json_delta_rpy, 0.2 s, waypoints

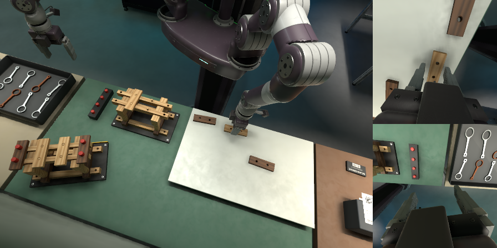R 510 -395 225, 0 0 -100, 64 -77 0, 94. L 171 312 41, 0 -1 -100, -86 -51 0, 48. Base. Camera 650 388 819, -38 -28 -88, -67 74 5

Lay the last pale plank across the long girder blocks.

{"right": {"position": {"x": 0.2, "y": -0.3, "z": -0.3}}, "left": {"position": {"x": -10.2, "y": 9.5, "z": -7.6}, "rotation": {"roll": 0.5, "pitch": 0.0, "yaw": -2.0}}, "base": {"forward": 0.1, "left": 0.0, "turn_left": 0.0}}
